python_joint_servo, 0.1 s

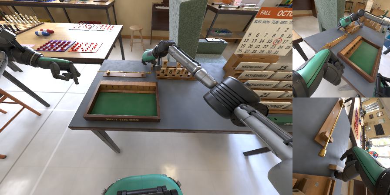R joints 87 12 -55 44 63 -48 -59, 808 -87 14, 50 -21 -84, 37 93 -1, 28, tips 16 16 124, 15 74 125, 7 44 74, -10 40 65, -21 39 59. L joints 68 42 -21 66 97 -102 -10, 573 273 84, -53 -48 -70, -75 65 13, 0, tips 21 -44 81, 18 -48 125, 6 -43 74, -10 -40 66, -22 -39 60. Torso joints 115. Base. Head -5 33. Camera 220 -7 387, 63 -7 -77, -8 -100 3
right.servo_j([1.520, 0.216, -0.955, 0.775, 1.092, -0.842, -1.024])
right.gripper.move(0.028)
right.move_thumb(0.016, 0.016, 0.124)
right.move_index(0.015, 0.074, 0.125)
right.move_middle(0.007, 0.044, 0.074)
right.move_ring(-0.010, 0.040, 0.065)
right.move_little(-0.021, 0.039, 0.059)
left.servo_j([1.182, 0.731, -0.358, 1.146, 1.689, -1.774, -0.176])
left.gripper.move(0.000)
left.move_thumb(0.021, -0.044, 0.081)
left.move_index(0.018, -0.048, 0.125)
left.move_middle(0.006, -0.043, 0.074)
left.move_ring(-0.010, -0.040, 0.066)
left.move_little(-0.022, -0.039, 0.060)
torso.move(0.115)
base.move(0.000, 0.000, 0.000)
head.move(-0.086, 0.574)

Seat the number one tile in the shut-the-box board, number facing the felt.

right.servo_j([1.519, 0.220, -0.955, 0.784, 1.090, -0.845, -1.018])
right.gripper.move(0.026)
right.move_thumb(0.016, 0.019, 0.124)
right.move_index(0.015, 0.075, 0.125)
right.move_ring(-0.010, 0.040, 0.066)
right.move_little(-0.021, 0.039, 0.060)
left.move_index(0.017, -0.048, 0.124)
